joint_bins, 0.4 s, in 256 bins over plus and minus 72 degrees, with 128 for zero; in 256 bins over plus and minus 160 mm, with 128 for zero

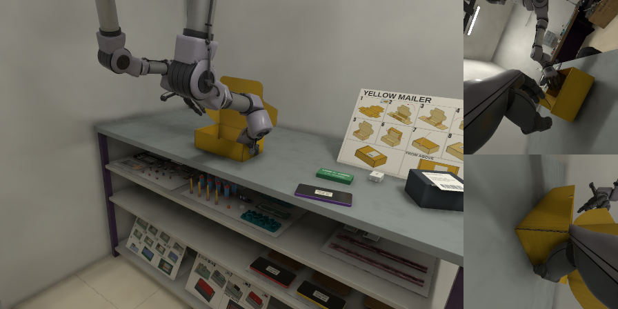R joints -12 -7 87 47 -44 -135, 405 -114 19, 71 -4 -70, 4 100 -2, 6, tips 14 35 124, 21 56 122, 5 57 124, -12 57 122, -30 57 109. L joints 9 16 77 87 -91 -122, 429 176 130, 30 -57 -77, 35 81 -46, 39, tips 15 -20 124, 23 -74 125, 5 -73 125, -13 -74 122, -34 -75 109. Torso joints 647. Base. Camera -542 -696 406, 76 55 -34, 60 -80 3

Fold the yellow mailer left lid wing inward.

128 128 128 128 128 128 0 128 128 128 128 128 128 128 128 128 128 128 128 128 128 128 119 121 141 121 131 133 105 128 128 128 128 128 128 128 127 128 128 128 128 128 128 128 128 128 128 128
